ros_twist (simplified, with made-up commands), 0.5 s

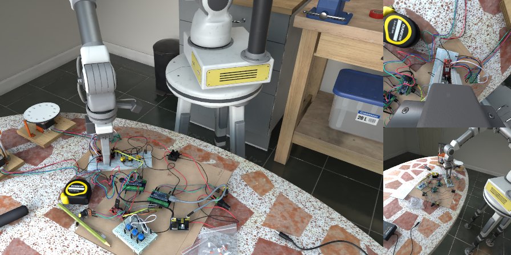R 384 307 26, 9 -10 -99, 7 -99 10, 19. Camera 313 984 625, -18 -77 -62, -97 22 1

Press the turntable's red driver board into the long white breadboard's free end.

twist: {linear: {x: 0.002, y: -0.001, z: -0.001}, angular: {x: 0.34, y: 0.30, z: 0.00}}
gripper: {position: 0.009}
